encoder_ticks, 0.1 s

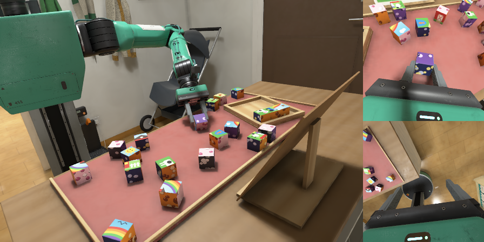R joints 115 45 -89 107 -67 102 -115, 514 -199 330, 0 0 -100, 0 -100 0, 110. L joints 104 117 -129 135 54 -30 16, 400 452 40, 71 -19 -68, -27 -96 -1, 40. Torso joints 588. Base. Camera 1077 72 385, -83 38 -41, 46 88 -11
3355,2556,1034,3262,1281,3211,736,110,3234,3374,584,3582,2667,1706,2225,40,588,0,0,2048

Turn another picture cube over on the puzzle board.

3356,2555,1034,3260,1282,3212,735,110,3230,3382,575,3579,2675,1709,2209,52,587,0,0,2048
